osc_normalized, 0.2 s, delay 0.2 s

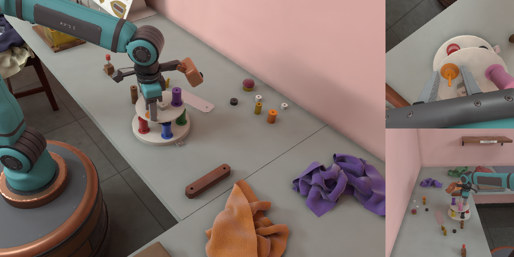R 418 -354 105, 0 0 -100, 27 96 0, 42. Base. Camera 28 -1089 817, 44 58 -69, 82 -58 3

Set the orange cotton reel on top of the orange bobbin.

[0.000, 0.000, 0.078, 0.000, 0.000, 0.000, 0.23, 0.000, 0.000, 0.000]
